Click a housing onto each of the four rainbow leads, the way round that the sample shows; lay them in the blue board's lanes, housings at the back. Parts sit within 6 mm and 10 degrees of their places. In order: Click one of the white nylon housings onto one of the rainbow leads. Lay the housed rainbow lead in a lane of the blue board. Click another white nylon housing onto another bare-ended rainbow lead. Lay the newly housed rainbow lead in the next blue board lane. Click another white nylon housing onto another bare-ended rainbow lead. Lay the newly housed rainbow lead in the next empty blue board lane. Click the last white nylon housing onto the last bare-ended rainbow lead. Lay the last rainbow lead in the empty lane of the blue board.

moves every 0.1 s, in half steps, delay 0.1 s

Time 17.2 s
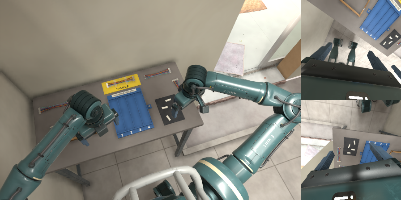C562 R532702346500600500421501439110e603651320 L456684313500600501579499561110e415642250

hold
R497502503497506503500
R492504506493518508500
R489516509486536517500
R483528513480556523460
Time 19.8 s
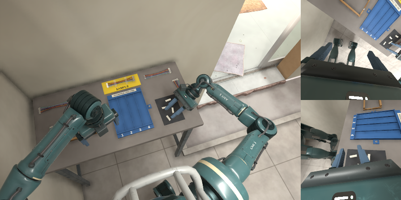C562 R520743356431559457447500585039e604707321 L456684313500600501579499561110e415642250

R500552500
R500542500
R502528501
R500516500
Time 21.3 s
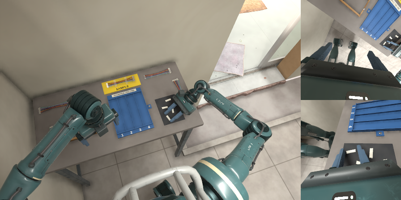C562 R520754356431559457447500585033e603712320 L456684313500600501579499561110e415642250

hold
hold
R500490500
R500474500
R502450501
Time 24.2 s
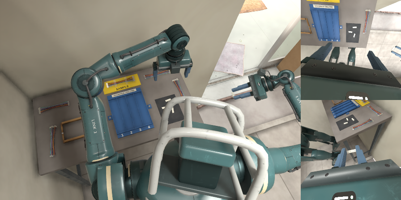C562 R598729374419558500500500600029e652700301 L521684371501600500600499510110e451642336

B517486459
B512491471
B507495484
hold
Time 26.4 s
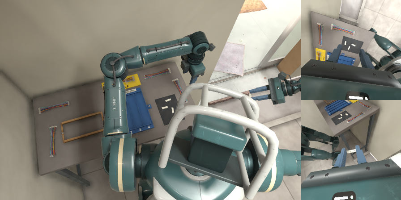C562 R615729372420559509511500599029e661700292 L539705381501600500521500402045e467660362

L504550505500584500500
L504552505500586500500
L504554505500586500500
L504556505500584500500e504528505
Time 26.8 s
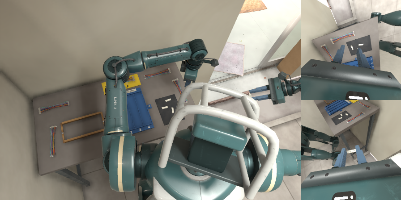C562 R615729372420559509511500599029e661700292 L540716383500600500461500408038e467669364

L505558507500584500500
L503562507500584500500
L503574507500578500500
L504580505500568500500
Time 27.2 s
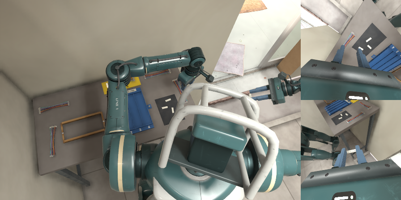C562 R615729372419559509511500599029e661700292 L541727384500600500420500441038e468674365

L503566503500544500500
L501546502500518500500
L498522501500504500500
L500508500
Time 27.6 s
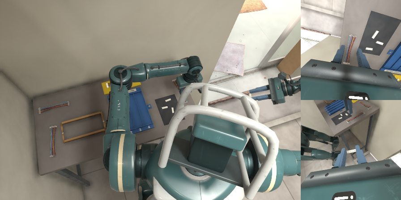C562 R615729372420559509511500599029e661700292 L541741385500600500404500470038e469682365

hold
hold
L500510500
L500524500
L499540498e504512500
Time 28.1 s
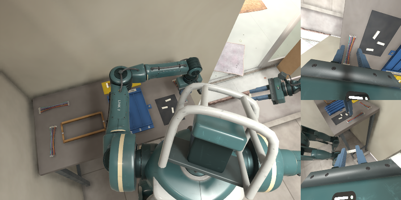C562 R615729372420559509511500599029e661700292 L541743385500600500404500471038e469684365

L499546498
L500542500
L500532500
L500522500
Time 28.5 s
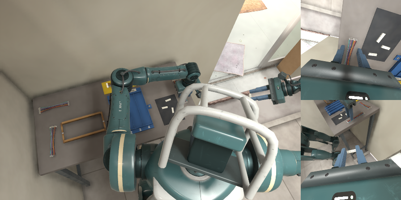C562 R615729372419559509511500599029e661700292 L541751385500600500404500471038e470686365

L499514498
L500510500
L500508500
hold
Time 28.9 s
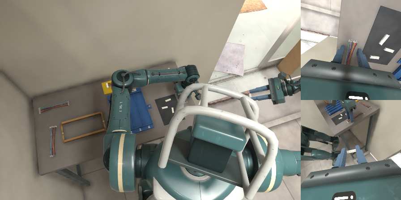C562 R615729372420559509511500599029e661700292 L541755385500600500404500471038e470688365

hold
L500504500500500500462
hold
hold
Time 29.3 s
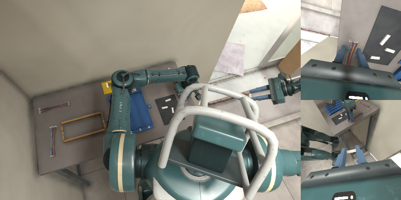C562 R615729372419559509511500599029e661700292 L542755385501600500404501471025e470688365

hold
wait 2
L497498499
L497486499
R492494501 L496460500500498500500
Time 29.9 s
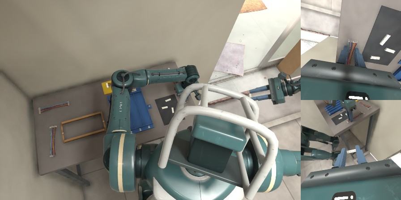C562 R615729372419559509511500599029e661700292 L541755385500600500404500471021e469688365

R479482501 L492432501500494500500
R451468506500498496500 L480412497499480498500
R419456511501494491500e499504515 L466402494500460494500e447448496
R392450515502492489500e481534563 L454406492500442489500e433450491
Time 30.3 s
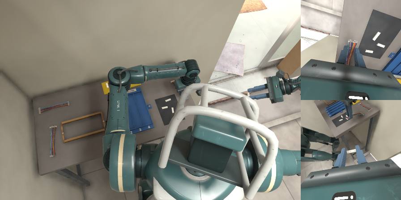C562 R608724373421560508510500599029e661700296 L539740384502600500408502461021e463680365

R382450516501490487500 L452416490497432486500e429458486
R380456517501490487500 L456432491495430487500
R380460515501492487500 L459440492495430487500
R379462513501492487500 L460450491493430486500
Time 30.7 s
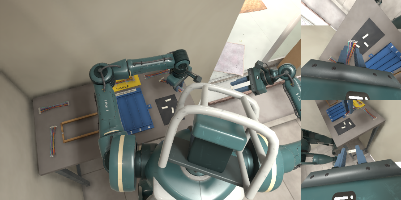C562 R586716376426567504504498600029e655708310 L530724382510600502432508427021e452673362

R377466514502492489500 L463456492491432486500
R375472515500492489500 L467464493491434486500
R375480513500492489500 L471472492489438487500
R378488509501494491500 L483482494489448489500e466492483
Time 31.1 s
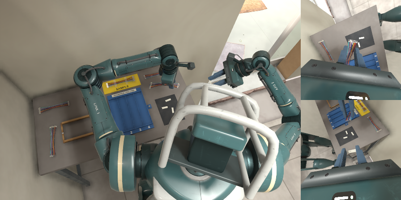C562 R557708379433574499497498600029e637709339 L521714380520598504482507402021e438671357

R381500508502494493500 L494494496493462492500
R402510507 L506504498496476495500
R435516503 L513512500
R466512500 L515512501
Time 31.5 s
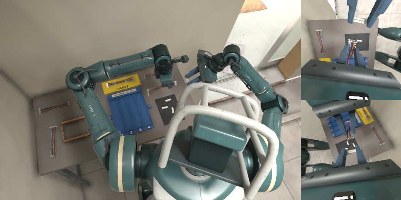C562 R536708380437577497493497600029e624707349 L520713379524597504506503400021e435670355

L509506501500500500500
R498502501
hold
hold
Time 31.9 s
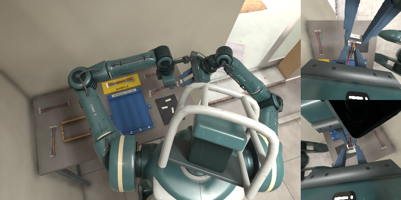C562 R531710380436577498493497600029e621708350 L522714380525597504507503400021e437671356

hold
R496510501496486500500
R491518505493476498500
R489514506495482498500
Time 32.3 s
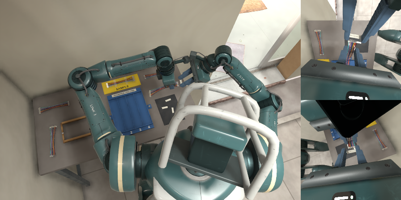C562 R531712381437577490485500599029e619709351 L522714380525597504507503400021e437671356

R493506503
R497502499
R500502500500500500500
R498500501
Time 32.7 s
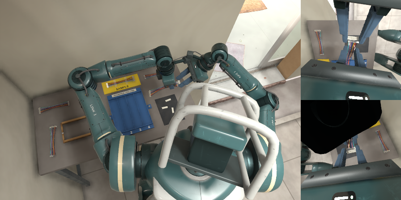C562 R530713381438577488482501598029e617709352 L522714380525597504507503400021e437671356

R497498499
R497498497502504499500
R497500497503510501500
R497502499503512501500
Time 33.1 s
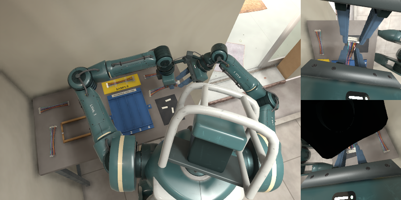C562 R529713381438578490484500599029e617708352 L522714380525597504507503400022e437671356

R498502501503510501500
hold
hold
R496502500501504497500
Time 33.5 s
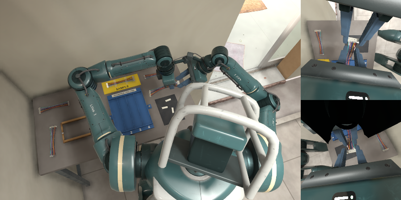C562 R529713381437577494489499599029e619709351 L522714380525597504507503400021e437671356

R491502499
R489500498502502499500 L504498499
R490500497 L510496498501500497500
R490500495501498502500 L515494499502502495500
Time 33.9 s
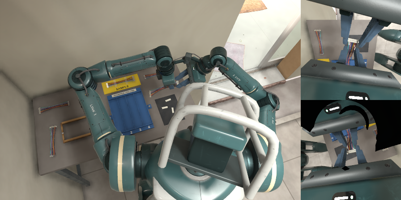C562 R528713381438578496492498600029e618709352 L522714379524597504507503400021e437671356

R487500494 L516492498502502493500
R485500495500498504500
hold
hold
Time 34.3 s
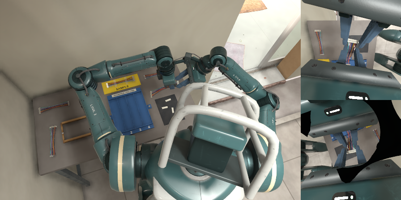C562 R528712380439579496491498600029e618708352 L522714379524597504507503400021e437671356

R485502495498496501500
R483502496499494496500 L515494501
R483502496
hold
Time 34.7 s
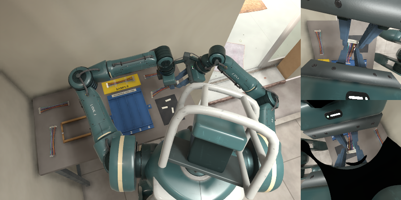C562 R527712380441581495489499599029e617707353 L522714379524597504507503400022e437671356

R487504494499498503500
hold
hold
hold
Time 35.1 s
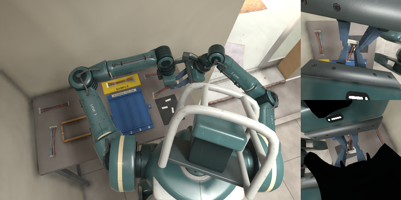C562 R527712380442581495489499599029e616706354 L522714379524597504507503400021e437671357

R490504497501500491500e480496510 L504496500500500496500
R494504500501500480500 L496500501499500498500
R494502502500500483500 L494500502500500500500
L496500501
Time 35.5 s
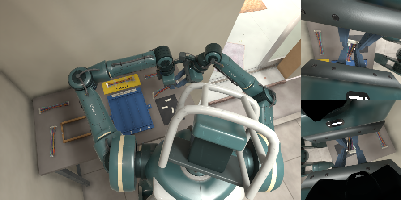C562 R527712380449586495489499599029e613704355 L522714379525597504507502400021e437671356

R503502501501500497500
R502502499
hold
hold
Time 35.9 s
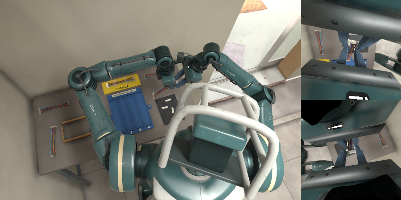C562 R527712380450587496489499599029e612703356 L522714379525597504507503400021e437671356

R503502501499500498517
hold
hold
L500500500
hold
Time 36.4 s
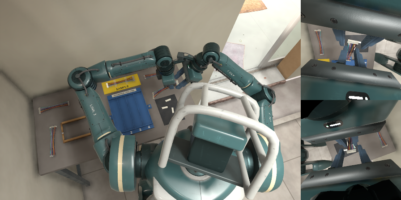C562 R527712380451587495489499599046e612703356 L522714379524597504507503400021e437671356

hold
R508492499 L496498500
R525478499 L489494500500498500500
R558470500501500497500 L476492498494486502500
R595472497500500489500 L457496499484464504500
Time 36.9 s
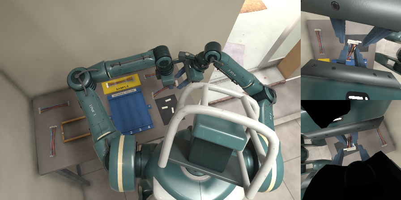C562 R531710380451587495489499599046e616701355 L520714379524597504508502400021e435671355

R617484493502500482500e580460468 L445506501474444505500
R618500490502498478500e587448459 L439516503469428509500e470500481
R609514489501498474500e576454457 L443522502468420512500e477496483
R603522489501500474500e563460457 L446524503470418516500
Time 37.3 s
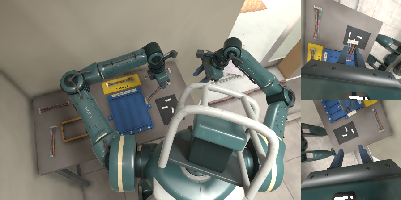C562 R554707379463593497489499599046e632692348 L509715380520598495549486414021e429671351

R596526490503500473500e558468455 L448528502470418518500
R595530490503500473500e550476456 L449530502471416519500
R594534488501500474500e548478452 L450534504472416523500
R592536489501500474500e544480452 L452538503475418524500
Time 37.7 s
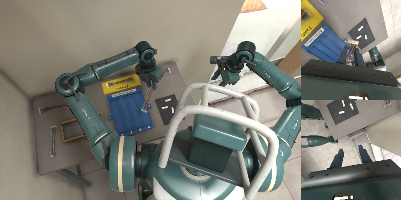C562 R574713377481598498489500599046e644687338 L498721380514598484590480462021e426671349

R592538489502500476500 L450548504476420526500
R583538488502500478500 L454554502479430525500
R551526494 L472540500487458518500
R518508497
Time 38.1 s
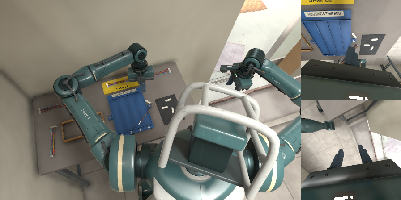C562 R593721374497600500489500599046e651686329 L488732381509596473599495516000e424674349

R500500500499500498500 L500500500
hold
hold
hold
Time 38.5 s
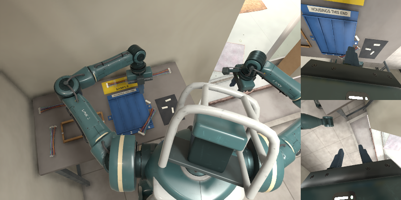C562 R593721374498600499489500599046e650686330 L488732381508596473598497518000e424673349

L510514498508496504500
R500500500 L522532496520492508500
L533560492532486512500
L537578490537482514500
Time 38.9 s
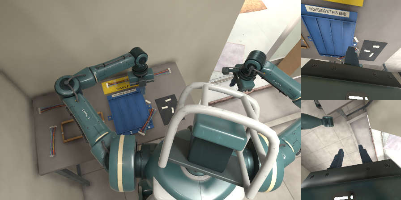C562 R593721374498600499489500599046e650686330 L491736380505598483598499522000e425674350

L531576491529488508500
L518558496514494503500
L506540500504498500500
L500526500e503506503
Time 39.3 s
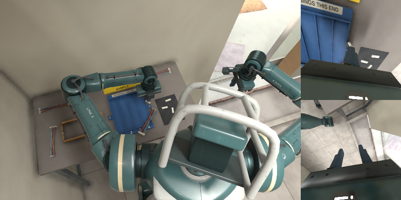C562 R593721374498600499489500599046e650686330 L496751379500600499596500530000e428679352

L500518500
L500512500
L500508500
hold
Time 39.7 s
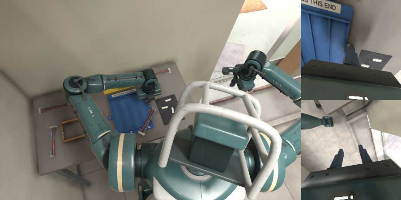C562 R593721374498600499489500599046e651685329 L496754379500600500596500529000e429679352

hold
L501506504
L502504512
L506504521
L506504528
